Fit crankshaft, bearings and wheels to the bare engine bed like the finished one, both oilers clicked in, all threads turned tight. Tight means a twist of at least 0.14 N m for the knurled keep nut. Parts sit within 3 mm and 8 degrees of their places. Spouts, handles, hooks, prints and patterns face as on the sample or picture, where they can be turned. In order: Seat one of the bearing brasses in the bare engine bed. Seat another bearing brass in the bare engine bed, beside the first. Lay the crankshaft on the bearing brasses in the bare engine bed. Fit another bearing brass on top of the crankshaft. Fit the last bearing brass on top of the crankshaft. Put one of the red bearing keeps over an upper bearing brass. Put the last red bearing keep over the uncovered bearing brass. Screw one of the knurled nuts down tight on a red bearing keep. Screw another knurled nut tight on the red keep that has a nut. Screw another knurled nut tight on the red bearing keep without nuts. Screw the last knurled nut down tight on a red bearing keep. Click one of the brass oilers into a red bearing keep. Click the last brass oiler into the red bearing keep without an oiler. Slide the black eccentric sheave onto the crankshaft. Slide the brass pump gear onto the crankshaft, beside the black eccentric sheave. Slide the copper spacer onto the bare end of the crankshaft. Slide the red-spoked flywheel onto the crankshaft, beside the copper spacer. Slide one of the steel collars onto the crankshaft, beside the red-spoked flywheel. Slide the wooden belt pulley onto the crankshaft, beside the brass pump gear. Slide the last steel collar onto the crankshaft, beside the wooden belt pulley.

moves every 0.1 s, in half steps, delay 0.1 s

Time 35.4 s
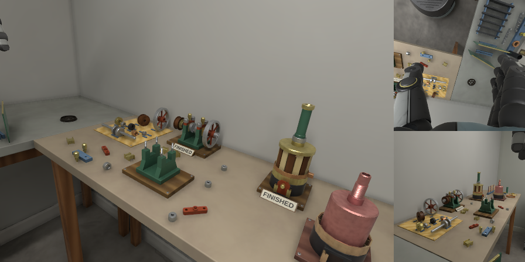C521 R350511420500600500409500541152t500408676i530590678m500590678r470590678e388371336

hold
Ri500503499r500503499
Ri500513494r500513494
Ri500520490r500520490
Ri500528483r500528483
Ri500522485r500522485
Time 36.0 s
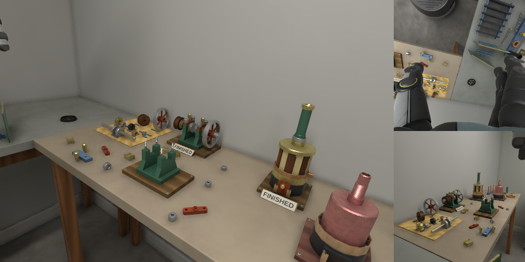C521 R350511420500600500409500541152t500408676i530602673m500590678r470602673e388371336

Ri500512491r500512491
Ri500506495r500506495
Ri500503497r500503497
hold
Ri500502498r500502498 B505500500
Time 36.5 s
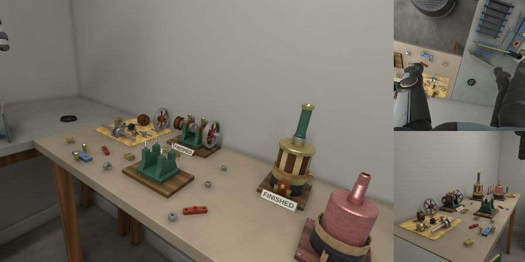C521 R350511420500600500409500541152t500407676i530623658m500590678r470623658e388371336

Ri500504496r500504496 B518500500
Ri500504496r500504496 B534500500
B542500500
B541500501
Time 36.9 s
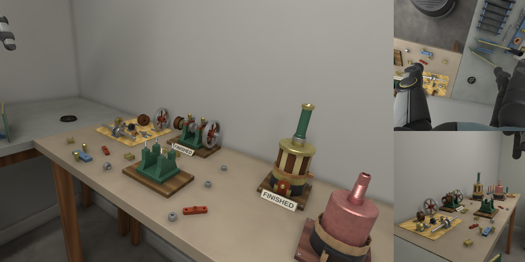C521 R352511423500600500409500541152t500407676i530622659m500590678r470622659e391371343

Ri500503497r500503497 B530500501
B514500500
Ri500503497r500503497
hold
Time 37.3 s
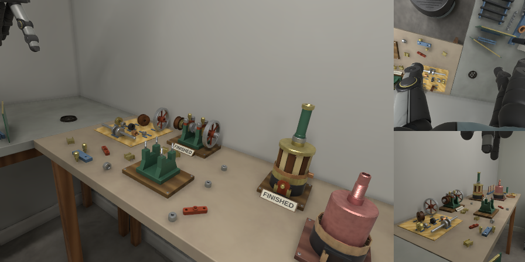C521 R358511438500600499409500541152t500407676i530622660m500590678r470622660e396371355

hold
Ri500503497r500503497
hold
hold
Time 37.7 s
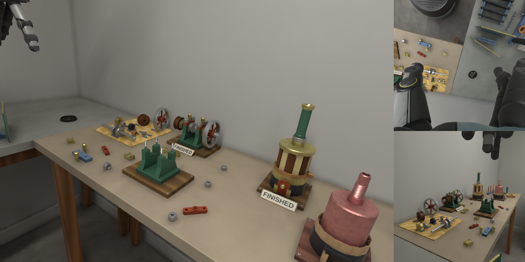C521 R358511438500600500409500541152t500407676i530621661m500590678r470621661e396371355

Ri500503497r500503497
hold
Ri500503497r500503497
R502500499t500502500i500506495m500499500r500506495
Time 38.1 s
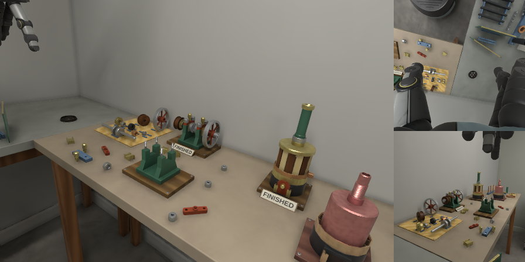C521 R358511438500600500409500541152t500407676i530619662m500590678r470619662e396371354

R511502499500498500500t500505500m500495500
R522504495500494500500t500508500m500492500
R535508493500490500500t500510500m500490500
R545512491500488500500t500510499m500490499
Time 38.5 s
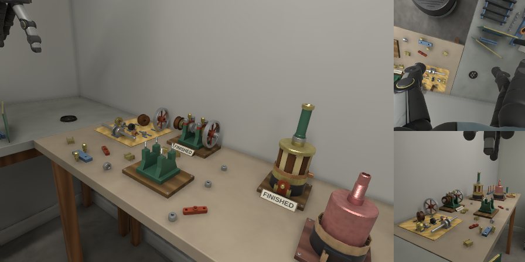C521 R360512437500600500408500539149t500413676i530623658m500585679r470623658e397371354

R554518491500484500500t500509499m500490499
R561522487500478500500t500507500m500490500
R563522486500476500500t500506500m500490500
R566522487500476500500t500506500m500489500
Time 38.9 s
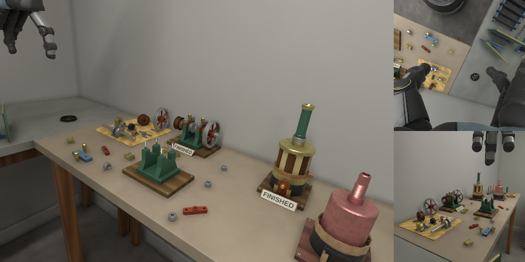C521 R373516435500600500403500525122t500424676i530624658m500570678r470624658e402371353

R567524489500474500500t500507500m500489500
R566526487500472500500t500508500m500489500
R563526486500470500500t500508499m500488500
R563524486499470498500t500509500m500488500
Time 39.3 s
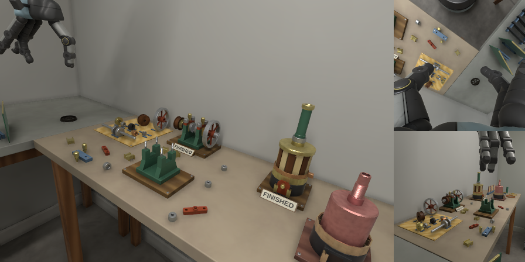C521 R387521432499600500400499504101t500432676i530624658m500557678r470624658e409371353

R564526488499470498500t500509500m500488495
R565528490502470499500t500509500m500489490
R564526488502470499500t500509500m500489486
R563526486500468500500t500509500m500490487
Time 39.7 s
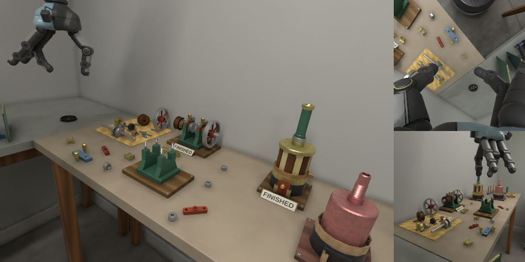C521 R401527430500600500402500481075t500442676i530624658m500541671r470624658e417373353

R563528486500468500500t500509499m500490492
R564528488500468500500t500510493m500495496
R564526488500470500500t500511489
R561528487499470498500t500511485m500496500
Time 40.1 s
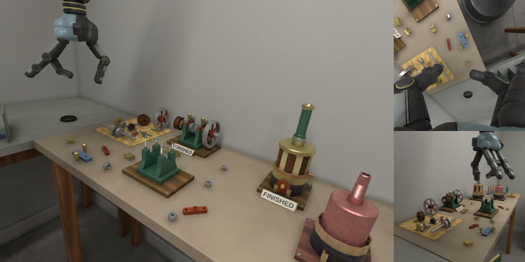C521 R414533427499600500409499458053t500454673i530624657m500531660r470624658e427376353

R562530489501470497500t500510487m500497500
R562530489502470499500t500510492
R563532486500472500500t500508497
R563532486500474500500t500499504i500499501m500492497r500499501
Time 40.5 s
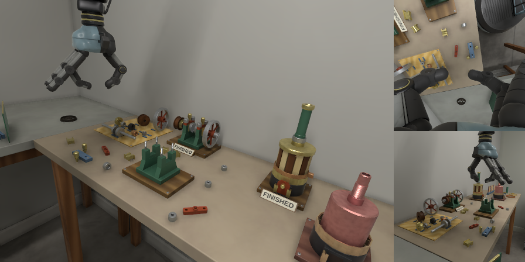C521 R428540424500600500421500438037t500467658i530624657m500528660r470624658e436379353

R560532488500476500500t500493504i500500499m500499500r500501499
R558532489500476500500t500497500
R552532490501478497500t500501497r500501499
R546532493501482497500
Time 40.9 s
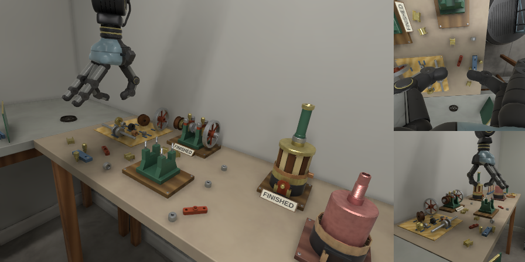C521 R441547422499600500434499425038t500465660i530620661m500526660r470624658e447384353

R536528494500486500500t500502499m500501500
R531526495500490500500t500503500
R521524493500494500500t500504500i500503497r500502498
R510518497502496499500
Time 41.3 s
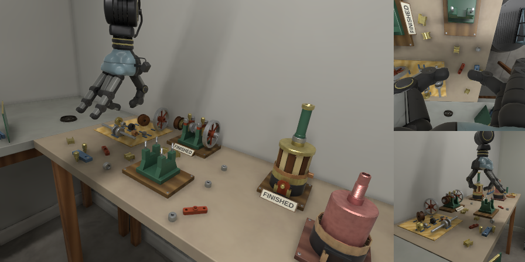C521 R448553421499600500442499418036t500468658i530619662m500527660r470623658e454389354

R504510498i500506495
hold
R500500500i500508493
Ri500503497
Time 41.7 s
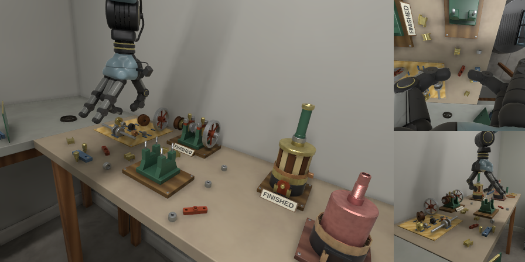C521 R449555420500600501443500418033t500470658i530623659m500527660r470623659e455390355

hold
hold
R500502500
R500514500e498514501
R500528500e498530501
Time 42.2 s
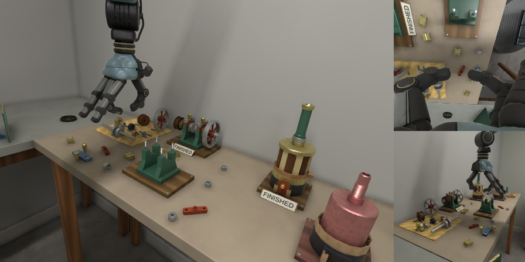C521 R449555420500600501443500418033t500470658i530624657m500527660r470623659e455390355

R500542500e499542503
R500550500e501546506
R499550498e501548506
R500544500e499542503
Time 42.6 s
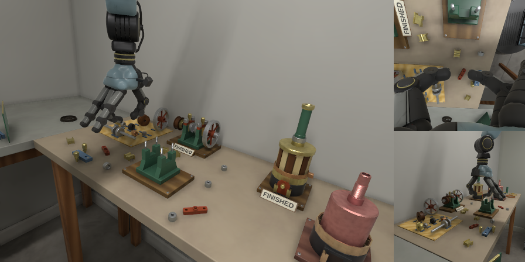C521 R449564420500600500443500418033t500470658i530625657m500527660r470623659e455398356

R500538500e498540501
R500538500e500540500
R500538500e500540500
R500538500e500540500
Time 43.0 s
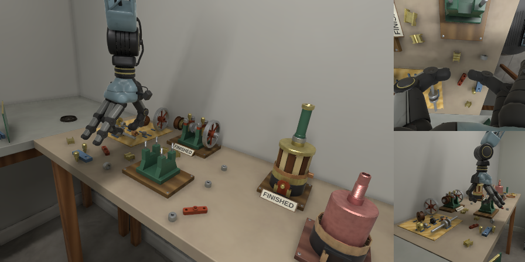C521 R449573420500600500443500418033t500470658i530625657m500527660r470623659e455407356

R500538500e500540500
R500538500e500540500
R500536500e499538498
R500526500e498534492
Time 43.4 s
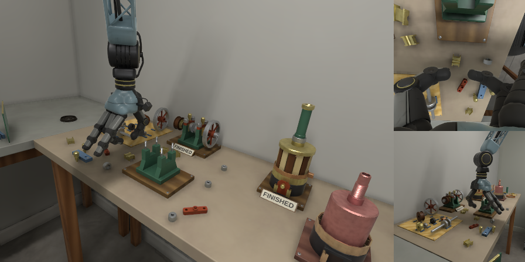C521 R449581420500600500443500418033t500470658i530625657m500527660r470623659e455416356

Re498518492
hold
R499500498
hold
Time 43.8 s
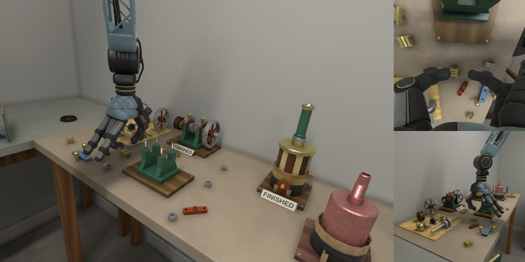C521 R449584421500600501443500418033t500470658i530625657m500527660r470623659e455420355

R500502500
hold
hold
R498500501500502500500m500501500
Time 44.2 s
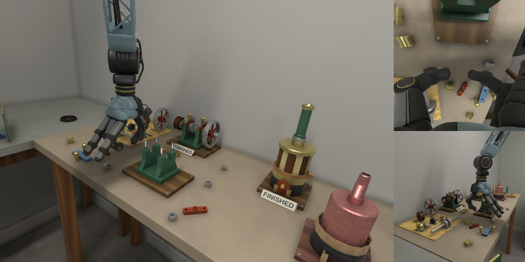C521 R449585420500600501443500418033t500470658i530625657m500527660r470623659e455420355

R491492509502522504500t500497500m500504500
R484484520504546507500
R477484528505568513500t500497500
R474490532506580515500
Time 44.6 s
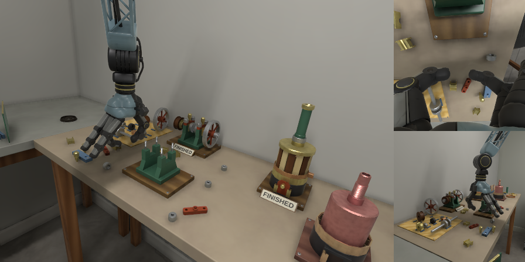C521 R448584422498600501434500425036t500469658i530625657m500529660r470623659e454419355

R477496533505584518500
R476496531503584519500
R478498530501584522500
R478500530499582523500
